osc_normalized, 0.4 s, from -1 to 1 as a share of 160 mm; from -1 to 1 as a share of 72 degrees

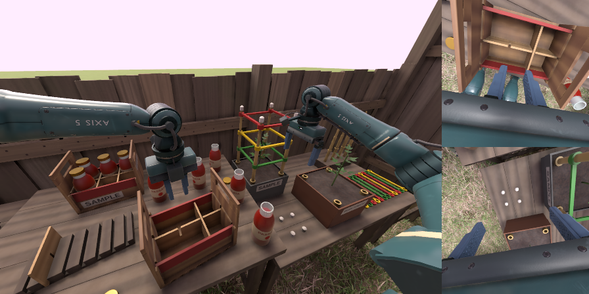R 460 -459 264, -1 0 -100, 100 0 -1, 110. L 428 -15 250, 0 0 -100, 15 -99 0, 29. Base. Camera 115 -30 563, 82 -29 -50, -33 -94 0

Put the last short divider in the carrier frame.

[0.000, 0.000, 0.000, 0.000, 0.000, 0.000, -1.00, 0.079, 0.592, 0.014, 0.005, -0.005, 0.007, 0.40, 0.000, 0.000, 0.000]
